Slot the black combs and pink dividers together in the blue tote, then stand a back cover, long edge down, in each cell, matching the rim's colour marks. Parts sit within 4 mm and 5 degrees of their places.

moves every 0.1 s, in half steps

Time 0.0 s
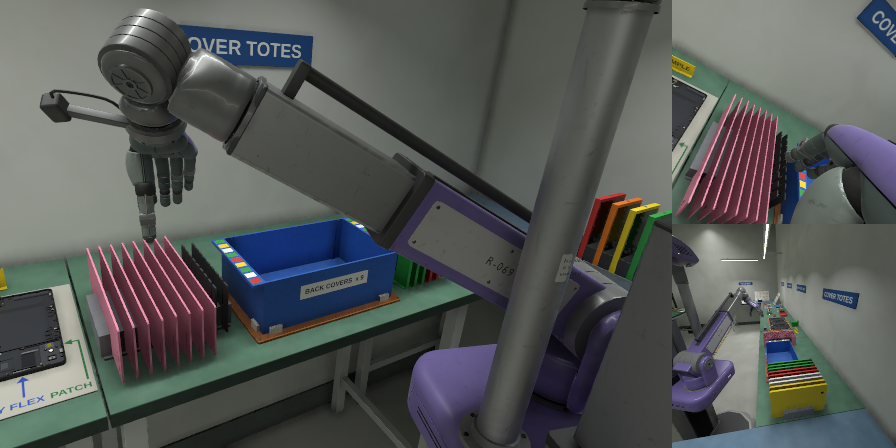C523 R446561392500600500476500597093t515490622i521603619m504605623r487605619l472601598e479522370

R502498501
hold
Ri501500500r500493502l500498501
Ri502500500m501500500r500464501l501481507
Rm502500500r501442485l504457503
Rm502500500r503439464l509440482
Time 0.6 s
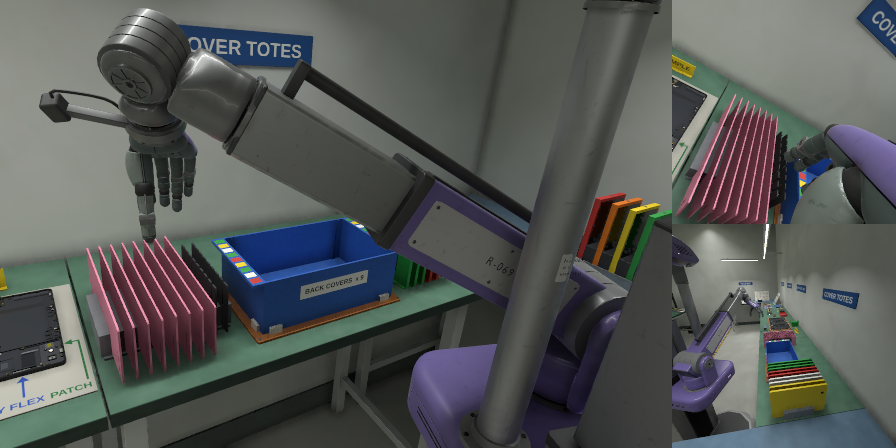C523 R446561392500600500476500597093t515490622i523603619m505605623r487570620l473581605e478522370

Ri501500500r504462462l509452467
Rr503484472
Rr501496490l503493484
Rr500499497
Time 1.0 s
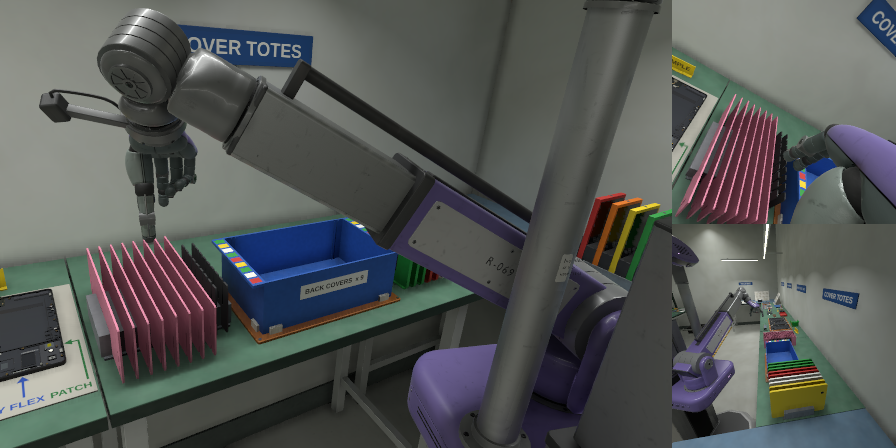C523 R446561392500600500476500597093t515490622i524603619m506605623r491532581l481533573e478522370

R501496503r500499498l501499498
R501488503r500500497e497490501
R504474502r500500498e498476499
R504462502r500500498e498464499
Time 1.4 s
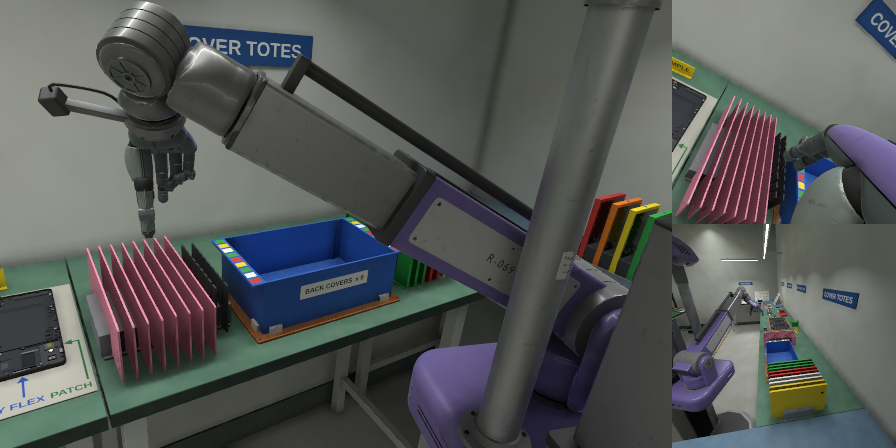C523 R446559392500600500476500597093t515490622i524603619m506605623r491531579l482532571e478520370

R502454501e498456499
R502446501e496450500
R502442501e496446498
R502444501e496448498
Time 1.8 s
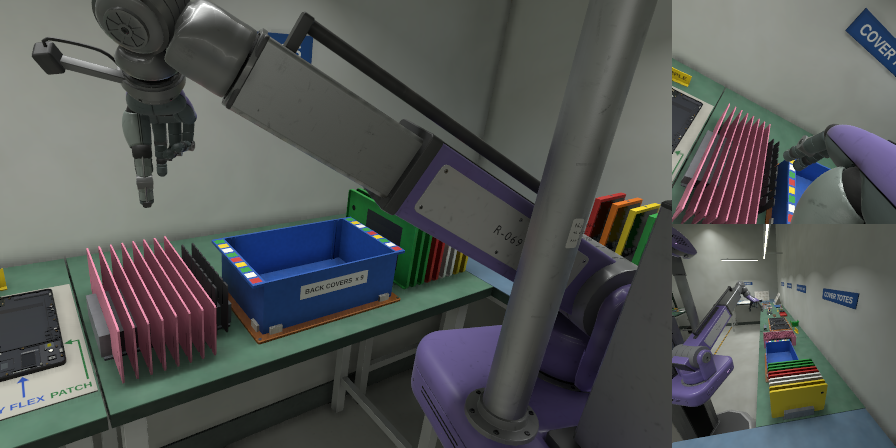C523 R446548392500600500476500597093t515490622i524603619m506605623r491531579l482532571e478510370

R501454503e496456498
R503456504e497458501
R504450502e498452499
R502450501e498452499
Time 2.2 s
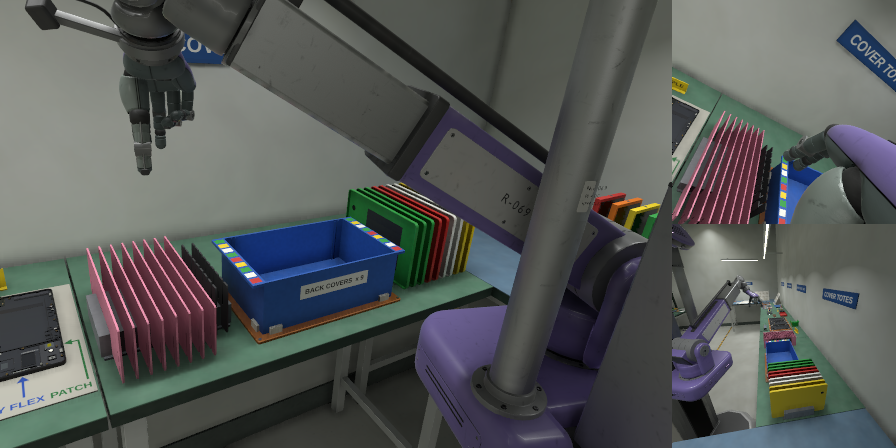C523 R446539392500600500476500597093t515490622i524603619m506605623r491531579l482532571e479500370

R502456501e496458498
R501456503e496456498
R504452502e498454499
R502450501e498452499
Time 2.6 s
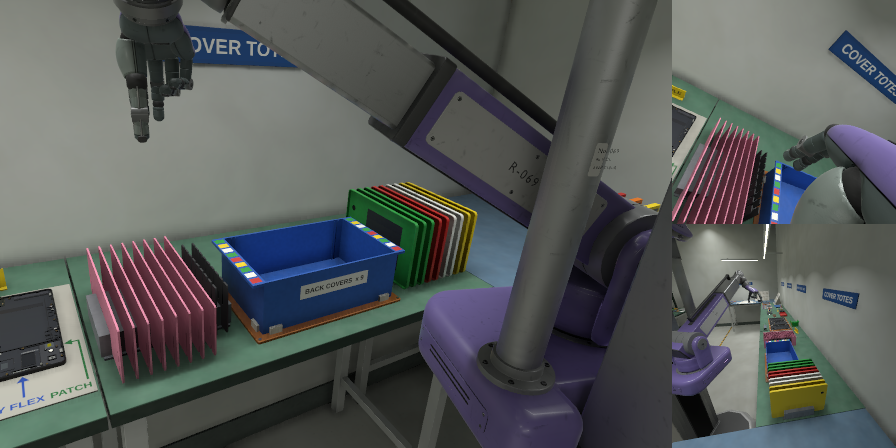C523 R446529392500600500476500597093t515490622i524603619m506605623r491531579l482532571e478491370

R502456501e496458498
R501458503e496458498
R503452504e498454499
R504450502e498452499
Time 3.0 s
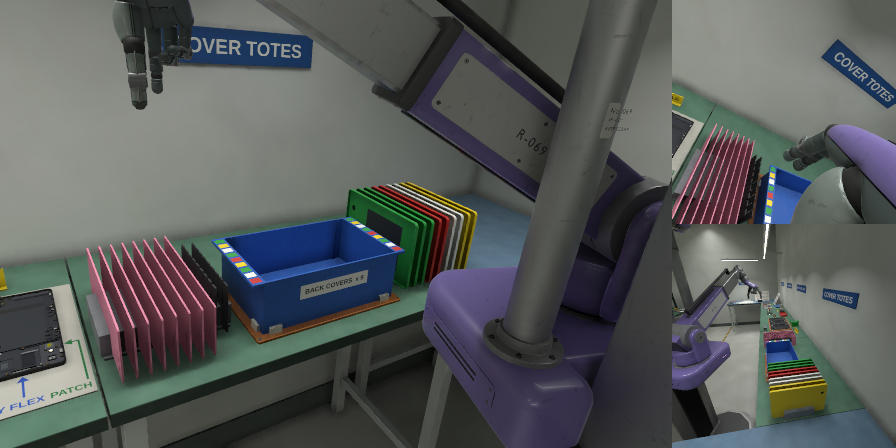C523 R446520392500600500476500597093t515490622i524603619m506605623r491531579l482532571e478482370

R502454501e496454498
R502464501e497464501
R502474501
hold
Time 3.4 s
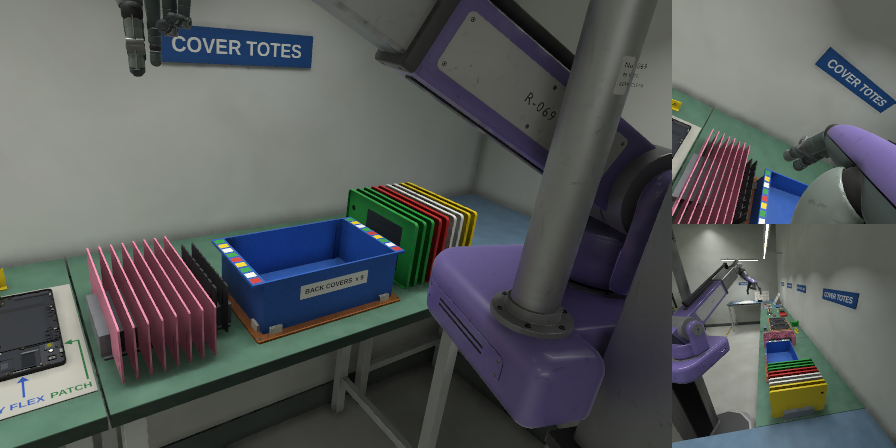C523 R446513392500600500476500597093t515490622i524603619m506605623r491531579l482532571e479474370

hold
hold
R503496504
hold
hold
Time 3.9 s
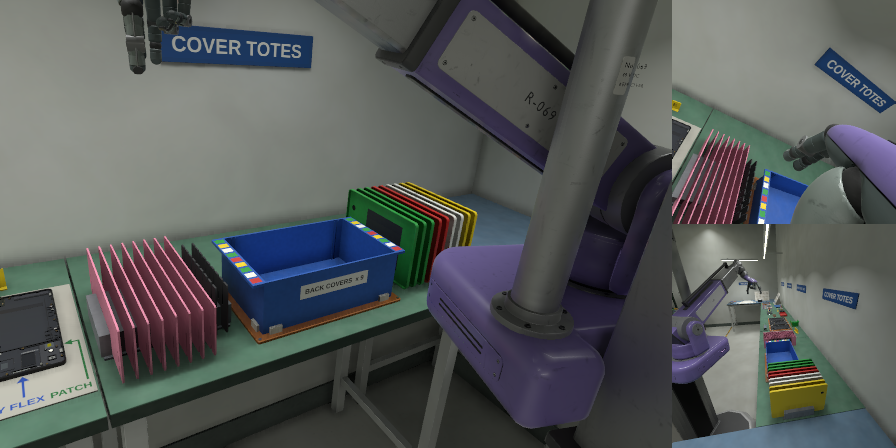C523 R446513392500600500476500597093t515490622i524603619m506605623r491531579l482532571e479474370

B497500503
B488501512
B474501526
B459501539
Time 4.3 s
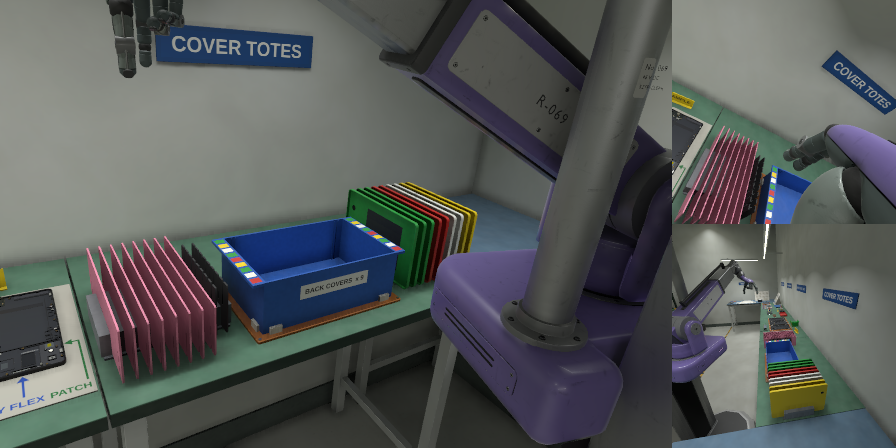C523 R447513379500600500471500596093t515490622i524603619m506605623r491531579l482532571e480474362

B447501551
B440501558
B438501562
B438501561
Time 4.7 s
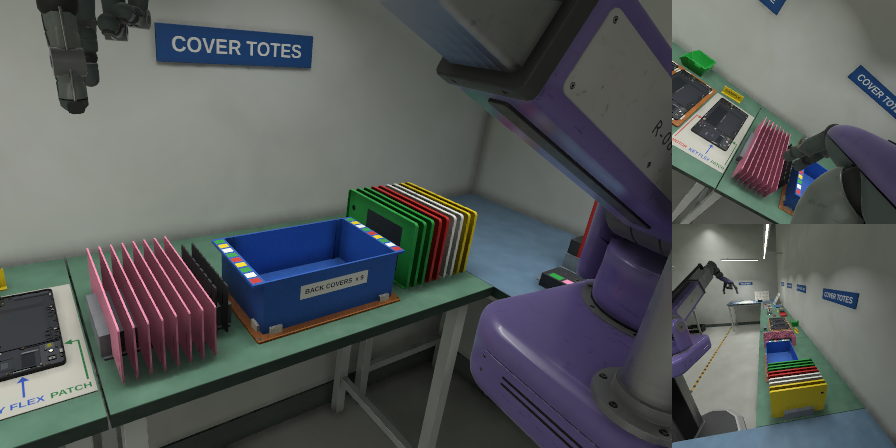C523 R456513329500600500456500590093t515490622i524603619m506605623r491531579l482532571e491474321

B443501557
B452501548
B465501535
B479500521
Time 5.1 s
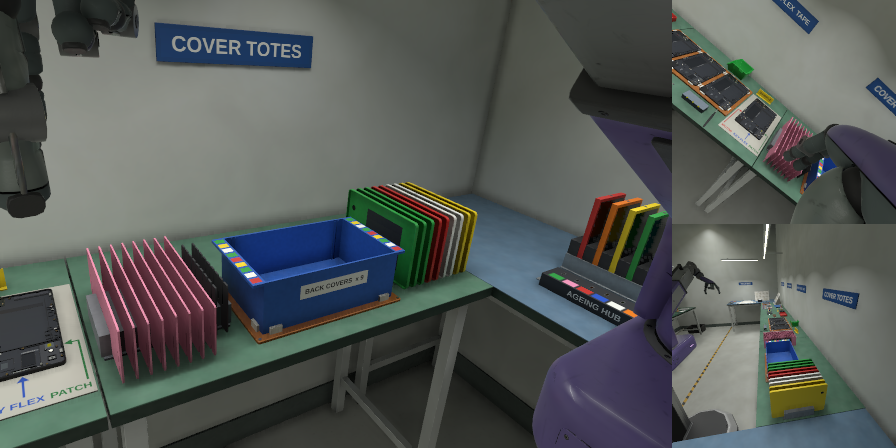C523 R469513293500600501445499584093t515490622i524603619m506605623r491531579l482532571e505474287

hold
hold
hold
hold
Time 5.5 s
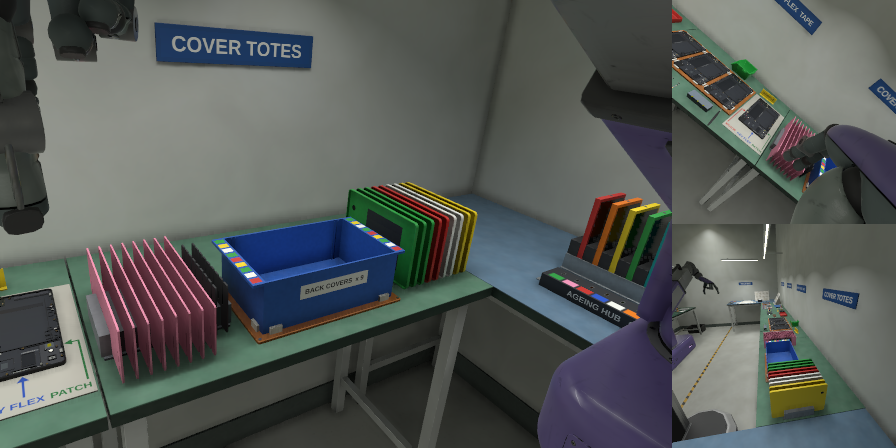C523 R469513293500600500445500583093t515490622i524603619m506605623r491531579l482532571e507474283

hold
hold
hold
R500506517500496500500t500502500i500499500m500499500
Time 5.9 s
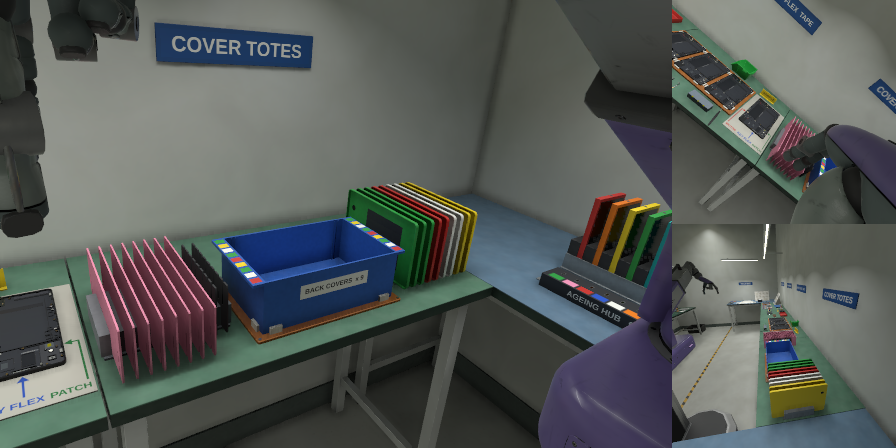C523 R469513292500600500444500583093t515490622i524603619m506605623r491531579l482532571e507474283

R497516534500490500500t500505500i500496501m500495500
R493530562500484500500t500508500i500493502m500492500
R490542585501478499500t500510500i500491503m500490500
R489554609501472499500t500511500i500491503m500489500
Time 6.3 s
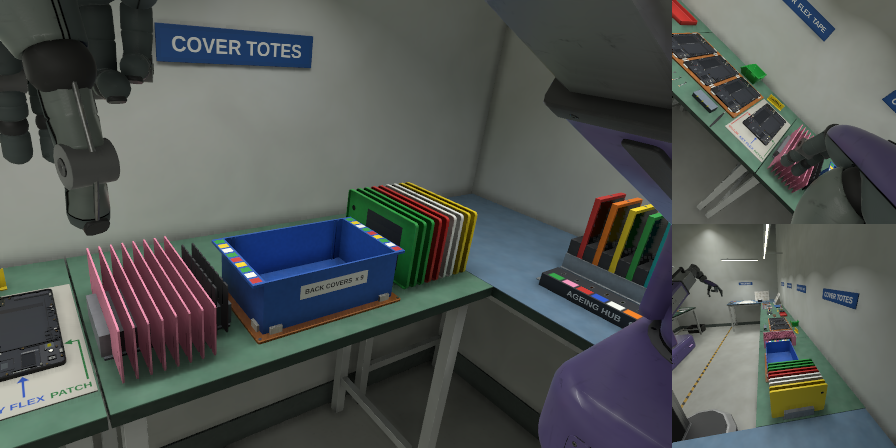C523 R467520305501600501434500575080t515500622i524595622m506596623r491531579l482532571e508479294

R487564621501466499500t500511500i500491502m500489500
R486566626501464499500t500511500i500491501m500489500
R486566626503464500500t500509500i500490500m500489500
R486566626503466500500t500507500i500490500m500489500
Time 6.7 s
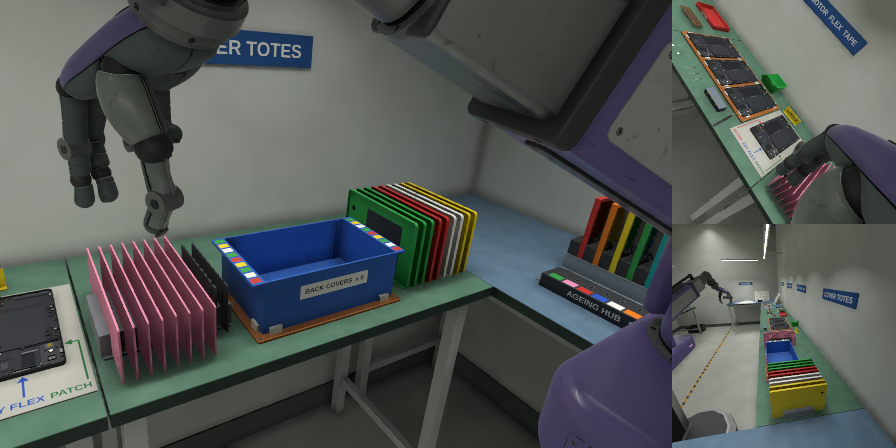C523 R464533330502600502418500557055t515512622i524583623m506582623r491531579l482532571e511491319

R487566627503466500500t500505500i500490500m500489500
R485566629503464500500t500505500i500489500m500489500
R487566630503464500500t500506500i500489500m500489500
R487566627503464500500t500507500i500489500m500489500
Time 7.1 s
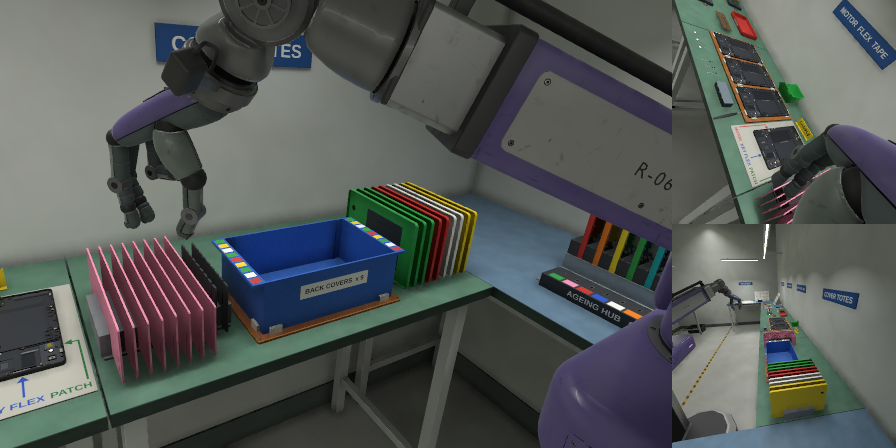C523 R461547355502600504406501535034t515519622i524569623m506568623r491531579l482532571e512503344

R486566626504466501500t500507500i500489500m500489500
R485568629504464501500t500508500i500494500m500494500
R486566626504466501500t500509500i500494499m500496500
R485566629503464500500t500511500
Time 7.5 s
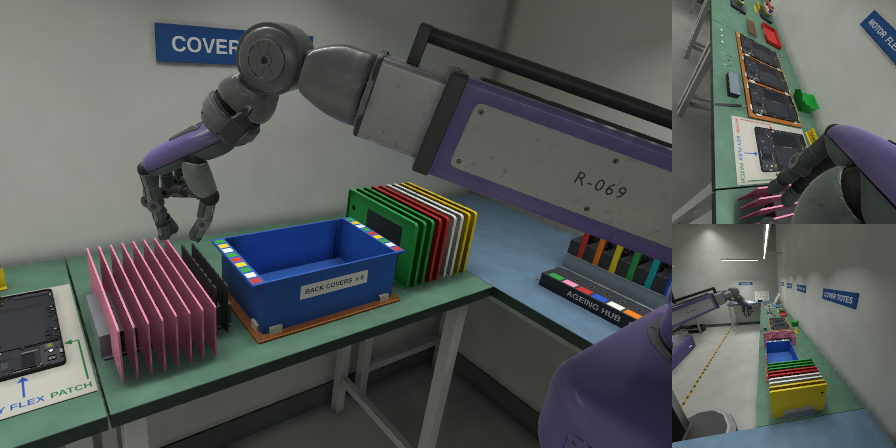C523 R458561381501600506401500511016t515529622i524560622m506559623r491531579l482532571e510514369

R486566626503464500500t500503500i500499500
R487564624504466501500t501509497i499494499m500494498r500499497l501500498
R488564623504466501500t500502500i500499500m500499500r500500499l501500500
R487562621504466501500t500502500
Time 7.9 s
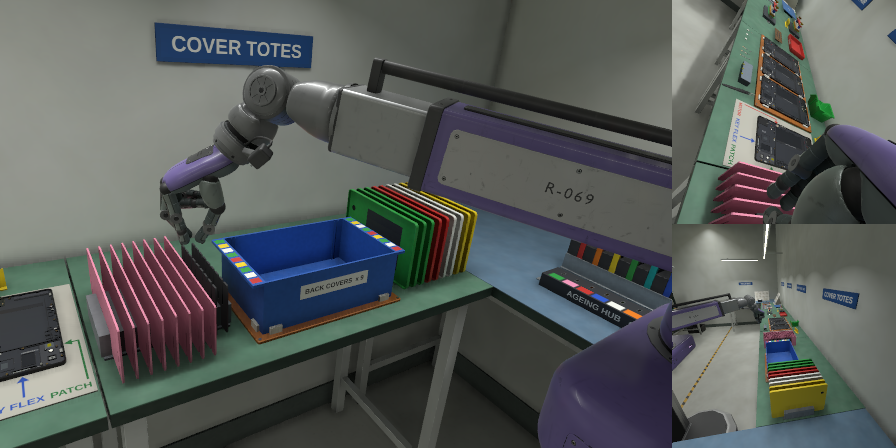C523 R455574406499600508401500487006t516536621i524556622m506556623r491531578l482532570e506525395

R487562619504466501500t500507498i499498499m500498499r500500498l501500500
R488562617504468501500t499502500i500501500m500501500r500500499l500500501
R488560617504468501500r500500499
R488558614503468500500r500500501
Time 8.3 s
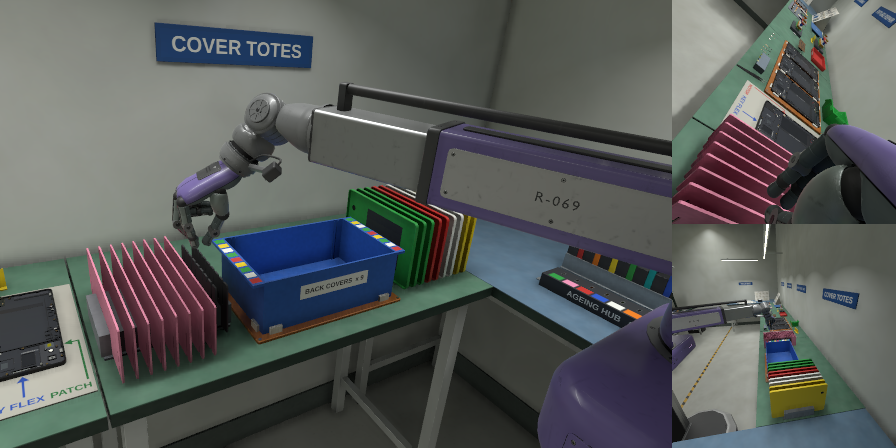C523 R451587430496599510407500464005t515538622i524558622m506557623r491531578l482532570e500536421

R489560614501468501500
R489562603501470501500
R492560583504476501500r500500499
R496552551503484500500
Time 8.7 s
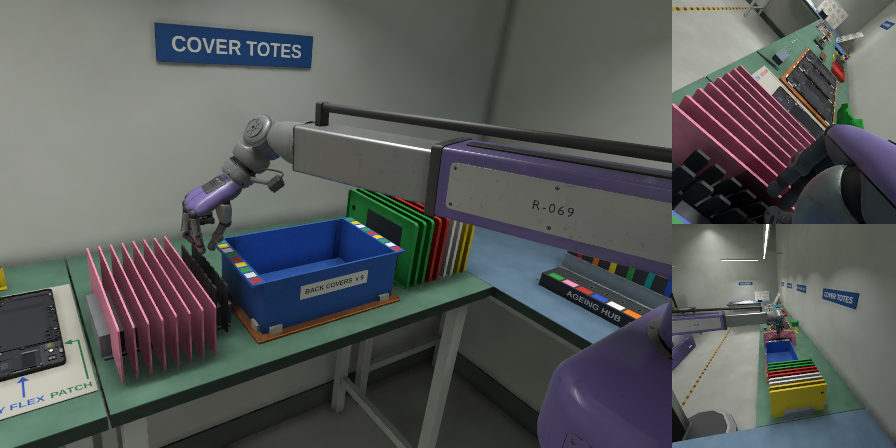C523 R449600449494599510415500447006t515537622i524558622m506557623r491531579l482532571e494547444

R501540524
R503522506
R503506500501500501500
hold
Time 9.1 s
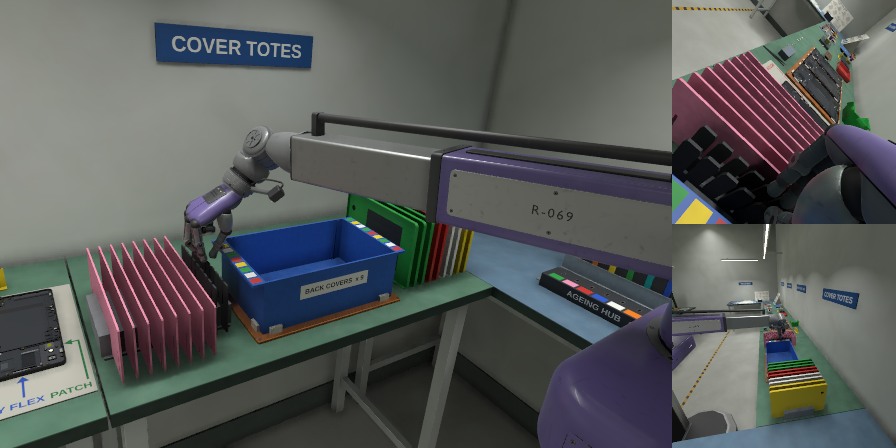C523 R449605451493599510416500446006t515537622i524558622m506557623r491532578l482532571e493552448

hold
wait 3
R504494499
hold
hold
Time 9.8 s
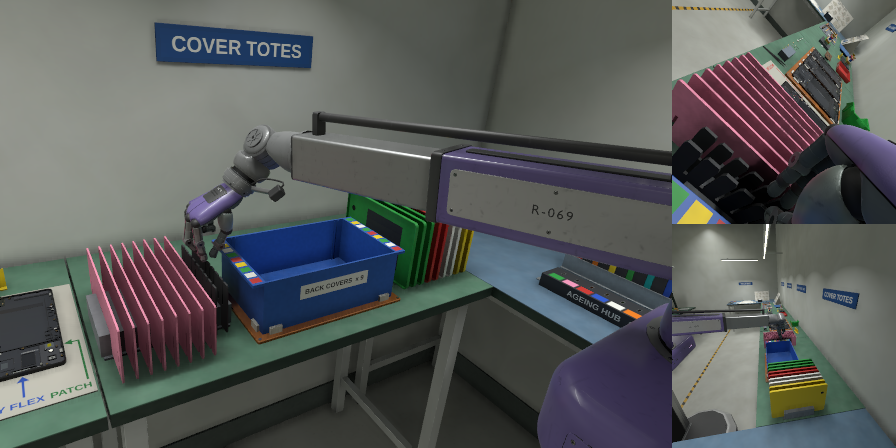C523 R449604451493599510416500446006t515537622i524558622m506557623r491532578l482532571e493551447

hold
R501506501
R501516501
R501520501
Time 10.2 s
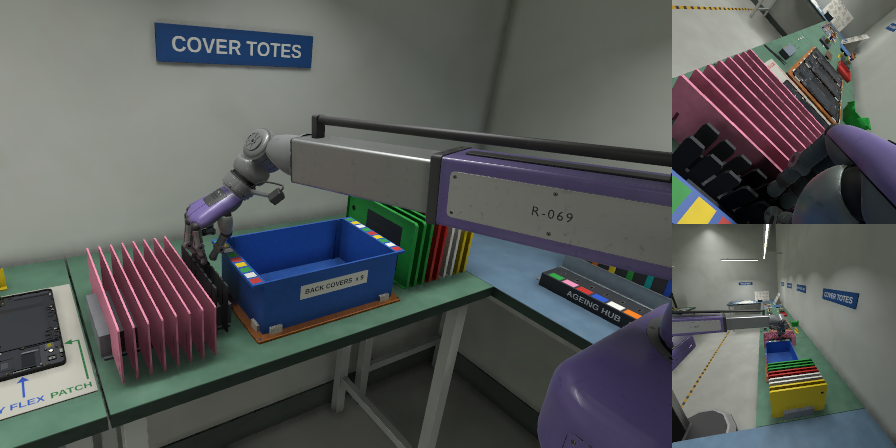C523 R449606451493599510416500446006t515537622i524558622m506557623r491532578l482532571e493553448

R501518499t500502500i500505501m500499500
R501514499t500505500i500501500m500495500
R503512500
R503506500t500504500i500500501m500495500
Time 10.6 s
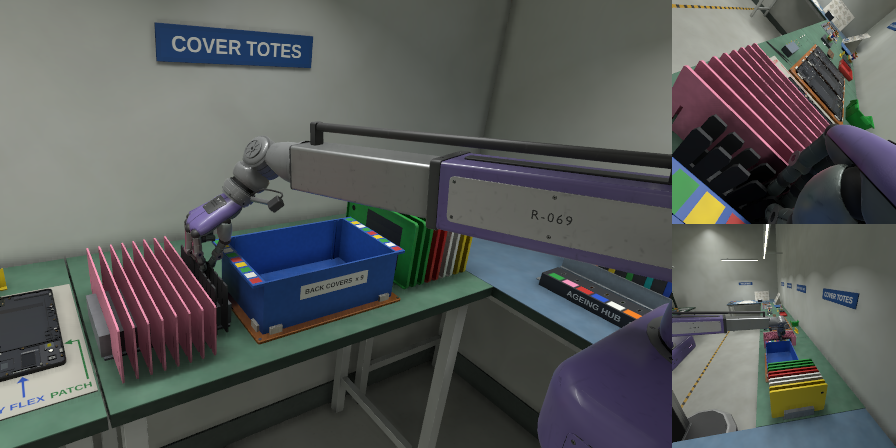C523 R449610451493599510416500446002t515540622i524559622m506555623r491532578l482532571e493556448

Rt500499500m500501500
hold
Ri500498499
Ri500496499
Ri500498500
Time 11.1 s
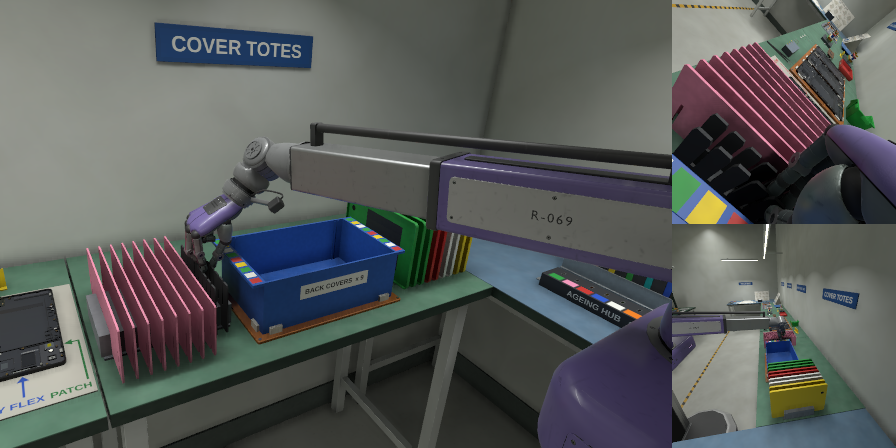C523 R449610451493599510416500446003t515538622i523557622m506555623r491532578l482532571e493556448

Ri500502501
Ri500502500
Ri500498499
Ri500499500
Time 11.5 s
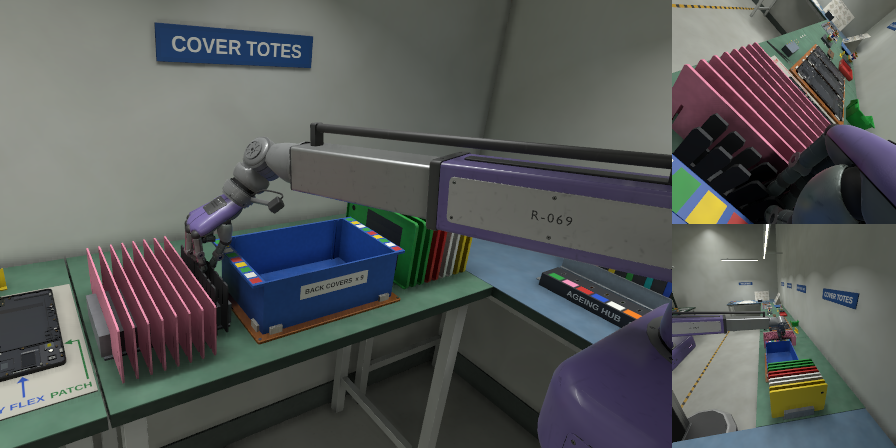C523 R449610451493599510416500446003t515538622i523558622m506555623r491532578l482532571e493556448

Ri500502501
hold
Ri500499500
Ri500496499
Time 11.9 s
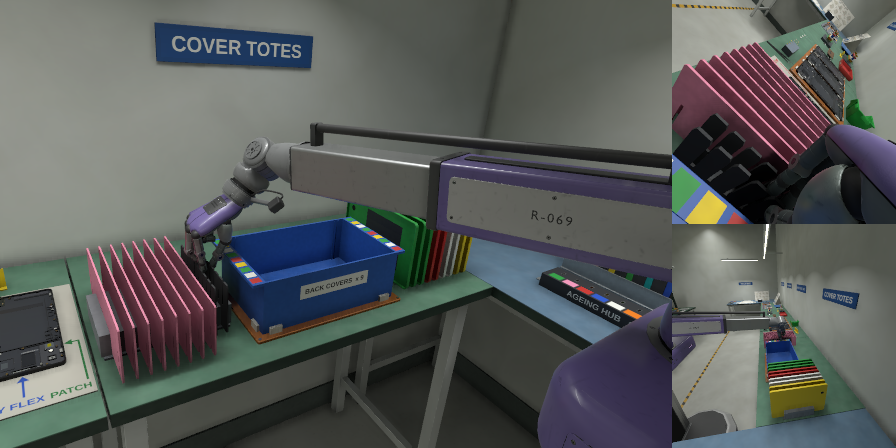C523 R449610451493599510416500446003t515538622i524558622m506555623r491532578l482532571e493556448

hold
Ri500496499
Ri500497499
Ri500497499
Rt501507498i499499500m500497499l501501499
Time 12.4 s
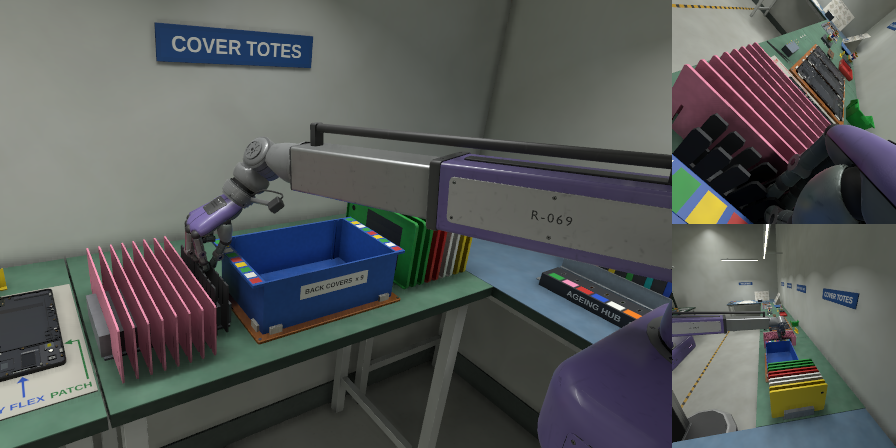C523 R449610451493599510416500446001t515538622i524554621m506555623r491532578l482532571e493556448

Rt502514494i499497499m500494497r500499496l501500497
Rt503520491i498493498m499491496l502499496
Rt502514494i499494498m499494497r500499496l502499496
Rt501511495i499495498r500499496l502500496
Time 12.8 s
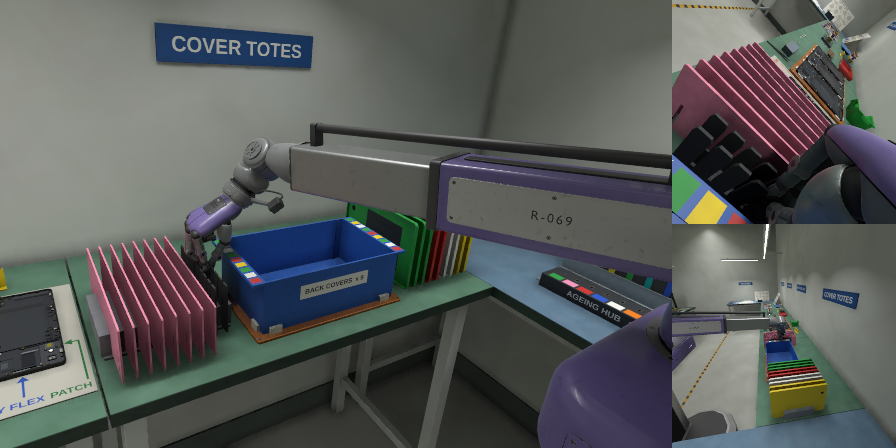C523 R449610451493599510416500446000t515541621i523554621m506554622r492531575l483531566e493557448

Rm500494497r500499496l501499496
R503498500r500499496l501499496
Rr500499496l501499496
Rr500499496l501500497
Rr500499496l500500498
Rr500499496l500500498
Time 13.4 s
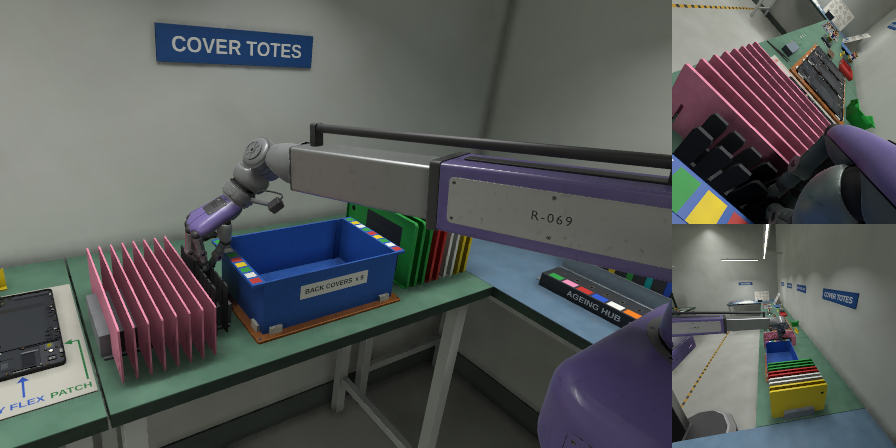C523 R449610451493599510416500446000t515540621i523554621m506553622r492528568l483530559e493557448

hold
Rr500500496l500501499
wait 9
Rt500506498i499498499m500497499
Rt499500500i500501500m499500500r500500501
Rt500499500m500501500r500500501
Rr500500499
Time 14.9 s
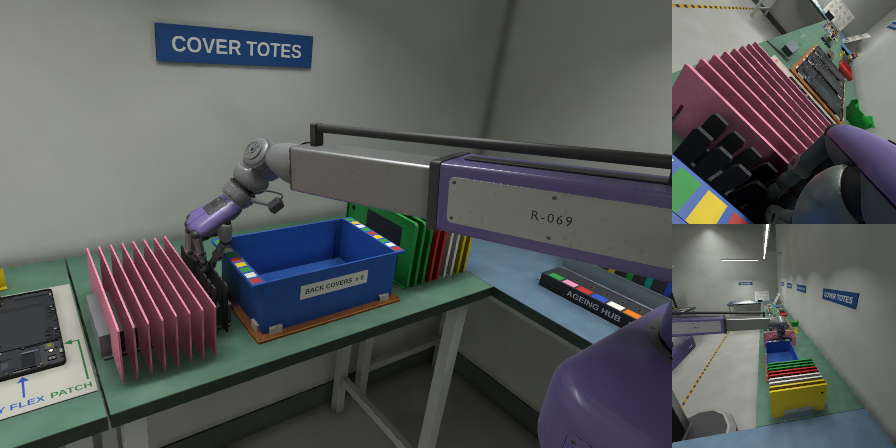C523 R449610451493599510416500446001t514538622i523555621m505554622r492528566l483531557e493557448

Rt500499500i500501501m500501500r500500499
Rm500502500
Rt500496500i500503501m500505500
Rm500506500
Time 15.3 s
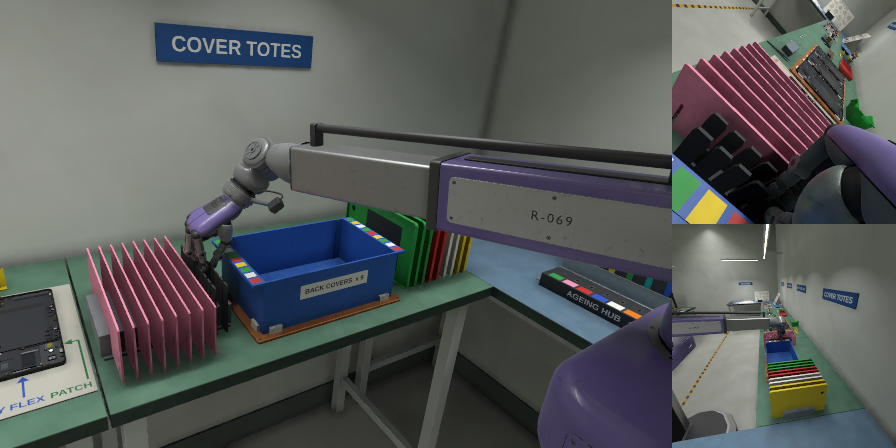C523 R449610451493599510416500446005t514536622i523557622m506556621r492528566l483531557e493557448

Rt500498500
Rm500505501
Rm501505502
Rm501505502
Rm501505502
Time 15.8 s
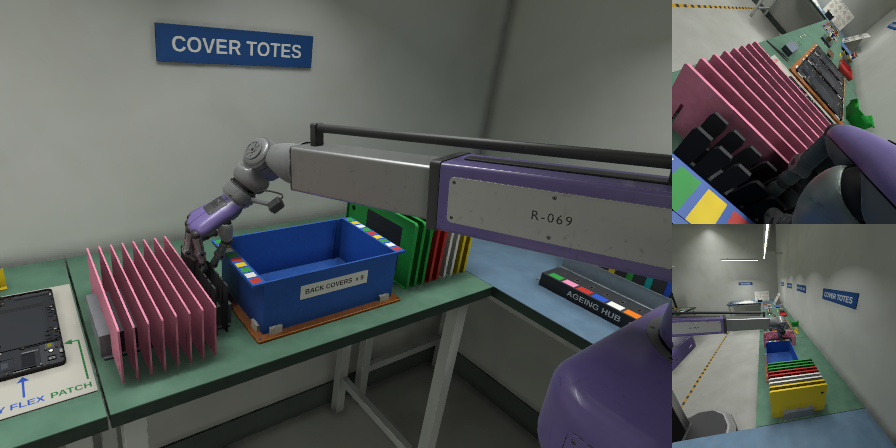C523 R449610451493599510416500446007t514536622i523558622m506558621r492528566l483531557e493557448

Rm500505502
R503498497500500500500m500506502
Rt500500499
Rt501501500i500499499m501505502r499503512l499502513
Rt501504501i500496499m501499502
Ri500499500
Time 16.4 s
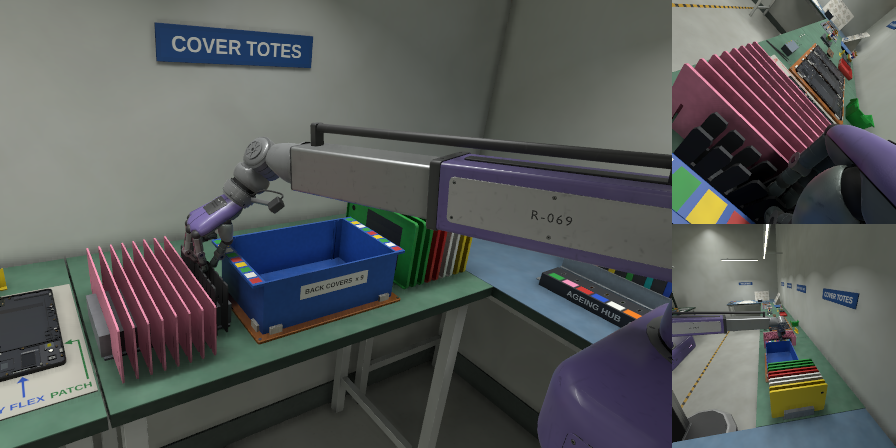C523 R449610451493599510416500446005t515537622i523556621m506558622r492530575l482532567e493556448

Rt500504500i500503501m500498501
Rt500505499i500501500m500496500
Rt500501499i500497499m500495500
Ri500497499m500501500
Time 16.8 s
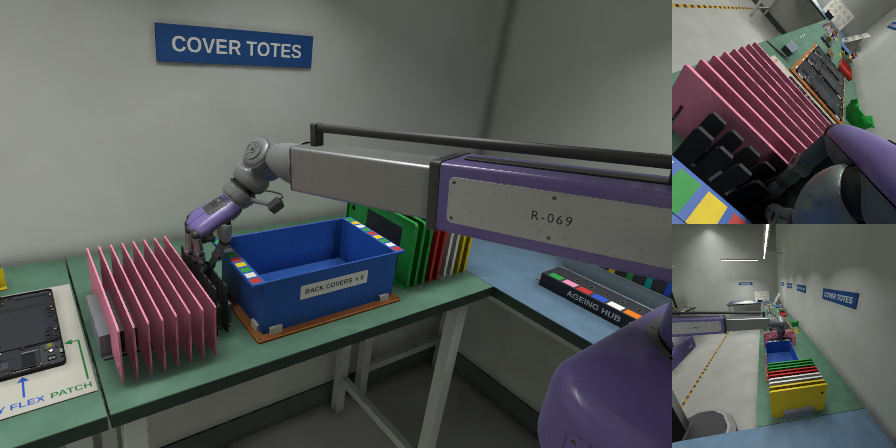C523 R449610451493599510416500446001t515540622i523556621m506555623r491532578l482533570e493556448

Ri500502501m500501500
Rt500501500i500504501
hold
Ri500498500
Ri500496499
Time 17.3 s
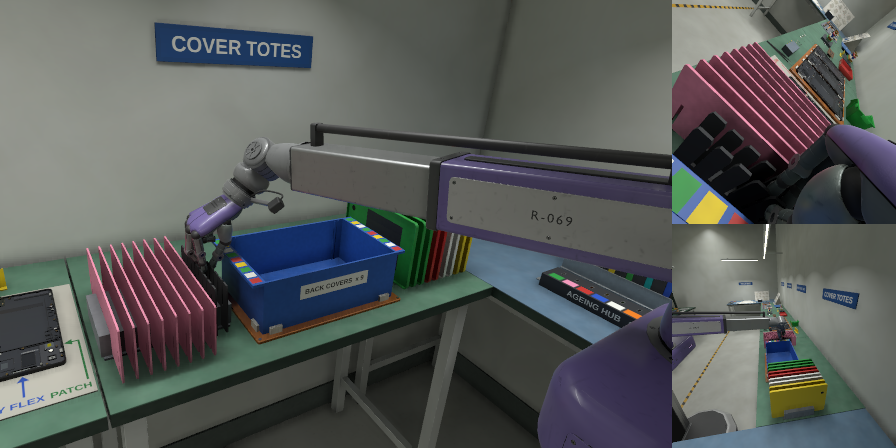C523 R449610451493599510416500446002t515539622i524558622m506555623r491532578l482533570e493557448

Ri500496499
Ri500496499
hold
Rt501505498i499500500m500498499
Rt501511496i499498499m500495498r500499497l501499499
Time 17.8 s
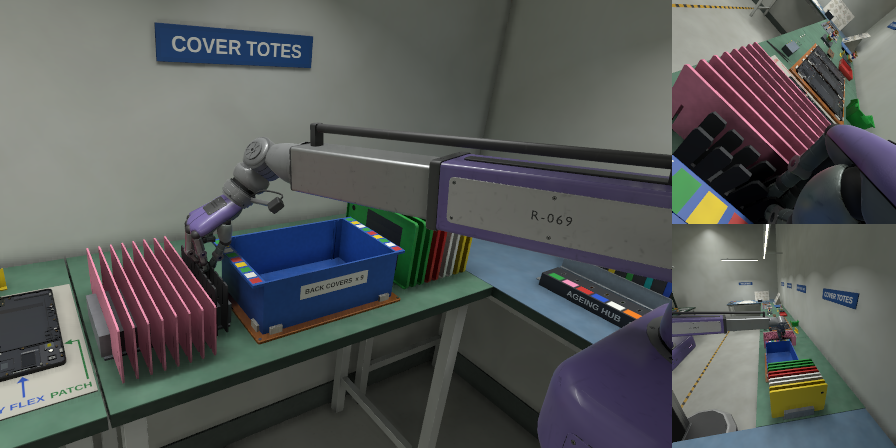C523 R449610451493599510416500446000t515540622i523555621m506555623r491532578l482533570e493557448

Rt502516493i499495498m499492496r500499496l501499496
Rt502516493i499493498m499492496r500499496l502499496
Rm499492496r500499496l502500496
Ri498493498r500499496l502500496
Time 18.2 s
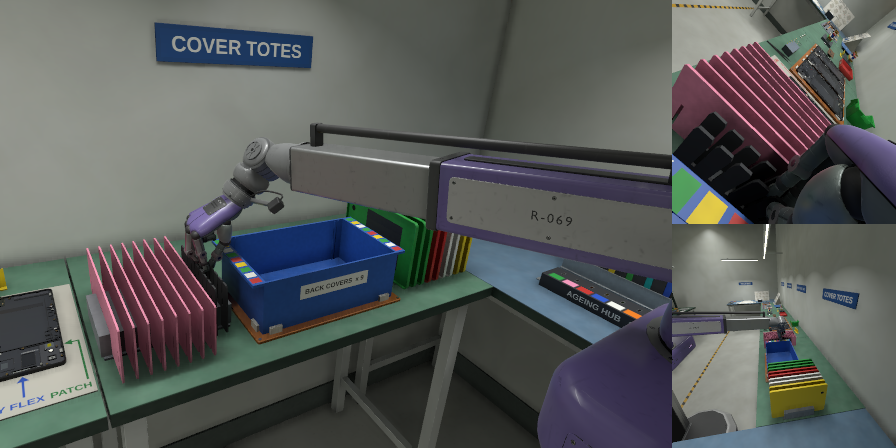C523 R449610451493599510416500446000t515541622i524554621m506554622r491530574l483532565e493557448

Rr500499496l501499496
Rr500499496l500499496
Rr500499496l500499496
R503488500r500499496
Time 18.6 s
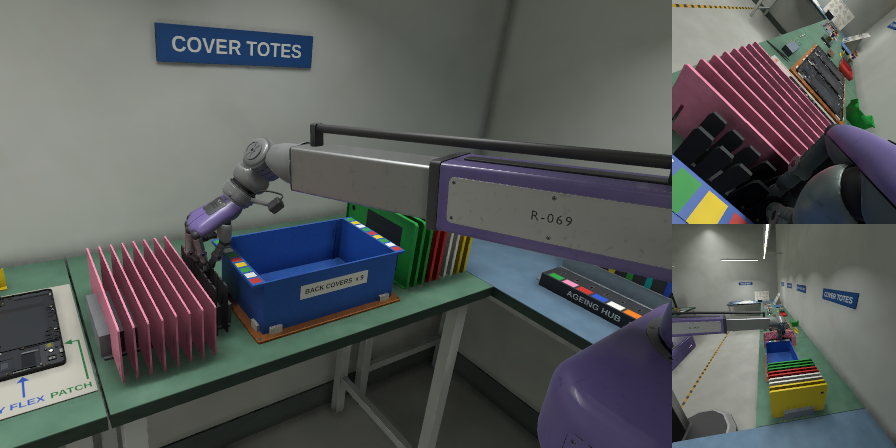C523 R449610451493599510416500446000t515541622i523554621m506554622r492529569l483530559e493557448

R503474500r500499496l501500498
R503450500r500500496l500501498
R501424499
R501406499r500500497
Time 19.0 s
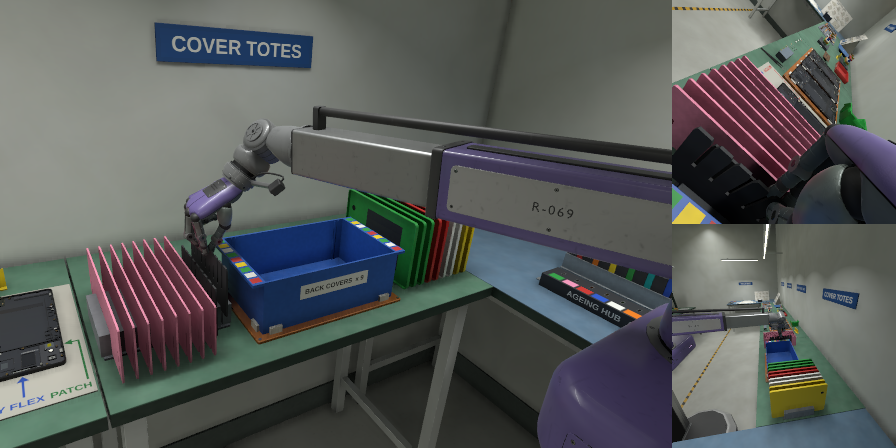C523 R449599451493599510416500446000t515541622i523554621m506554622r492529566l483531557e493549447

R503394500
R511398506r500500497
R527406513
R556430526
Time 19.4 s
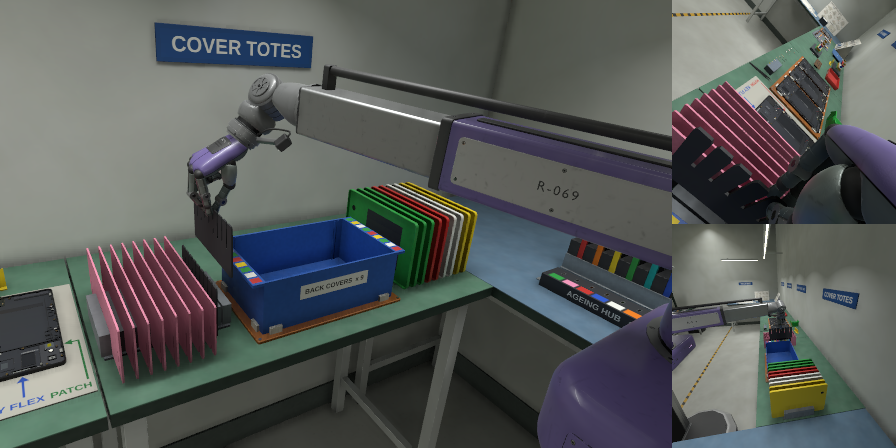C523 R452579452493599510416500446000t515541622i523554621m506554622r492529564l483531556e495532448

R591464545
R612492558
R619502562
R621502561
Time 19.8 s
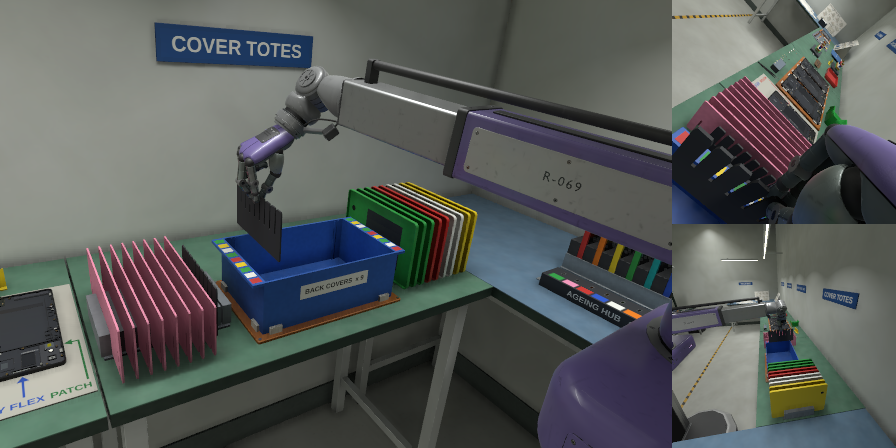C523 R473577464493599510416499446000t515541622i523554621m506554622r492529564l483531556e512529457

R621502561
R621504561t501515494
R622504563
R621502561
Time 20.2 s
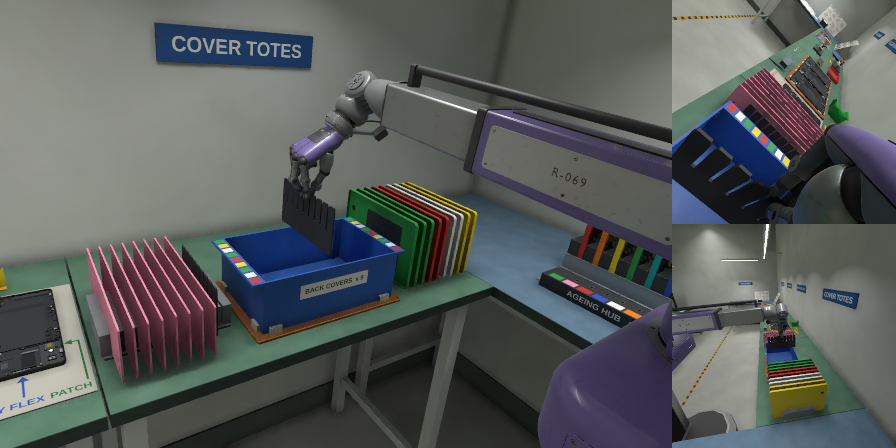C523 R497578476493599510416499446000t514541622i523554621m506554622r492529564l483531556e533529466

R621502561
R612502558
R605502554
R584502544
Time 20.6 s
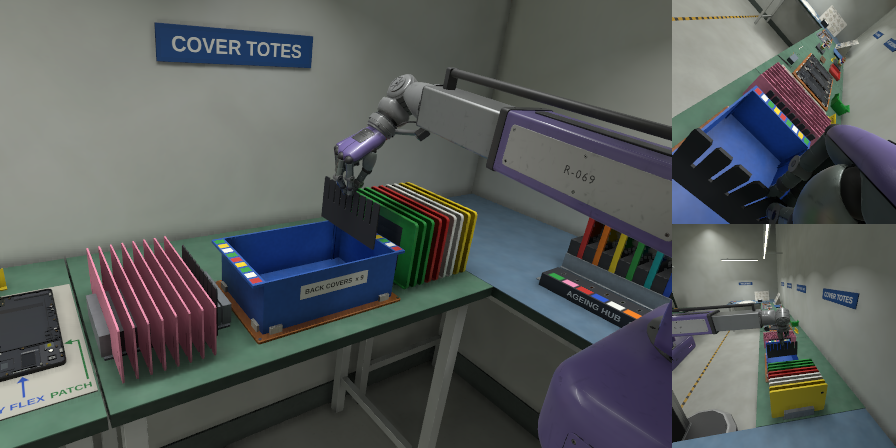C523 R519579487493599510416499446000t514541622i523554621m506554622r492529564l483531556e552530476

R563502531
R537500517
hold
R504498501
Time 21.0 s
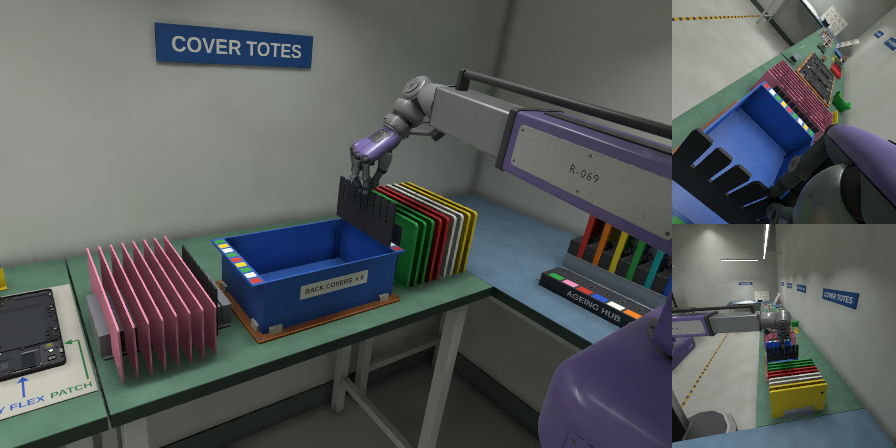C523 R526579491493599510416500446000t514541622i523554621m506554622r492529564l483531556e560530481

hold
hold
R499506499499502499500
R497516500497504500500
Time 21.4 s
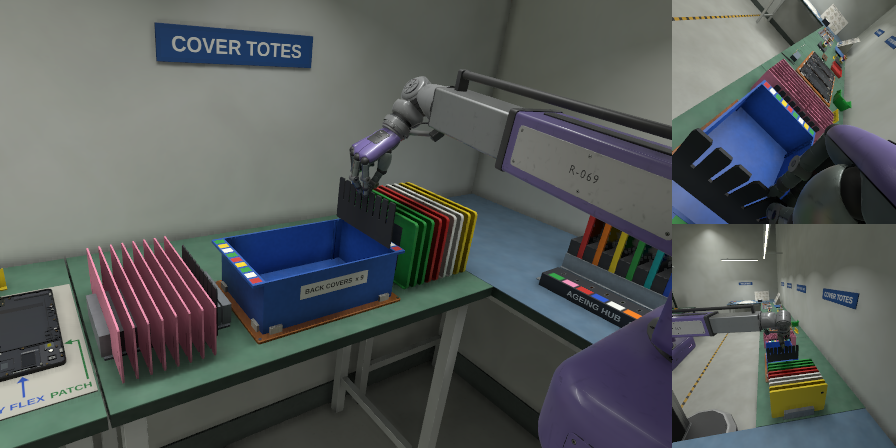C523 R525580491494599510416500447000t514541622i523554621m506554622r492529564l483531556e559531481

R499526499
R501528499
R501530499
R501528499
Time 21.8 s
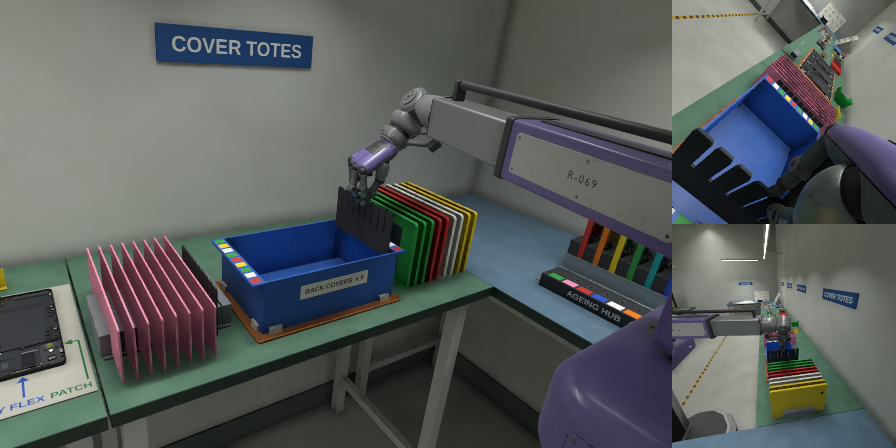C523 R525586491494599509415499447000t514541622i523554621m506554622r492529564l483531556e559536481

R501520499
hold
hold
hold
R504508499
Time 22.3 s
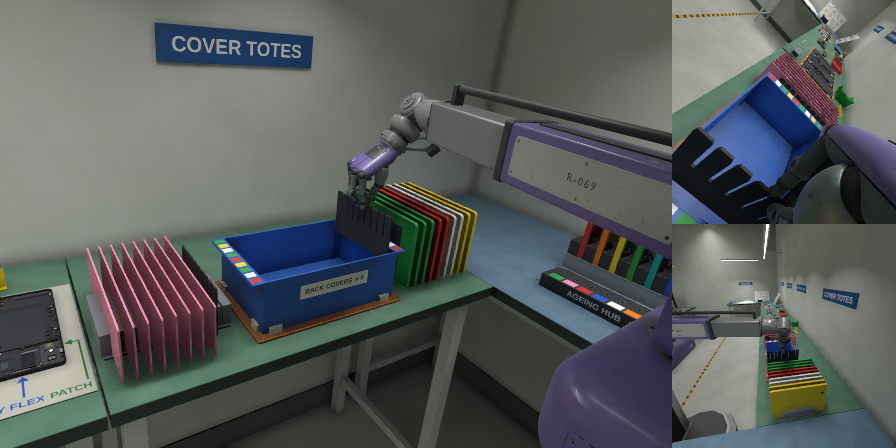C523 R525588491494599509415499447000t514541622i523554621m506554622r492529564l483531556e559538481

R504516499
R504530499
R501542499
R501548499503500497500
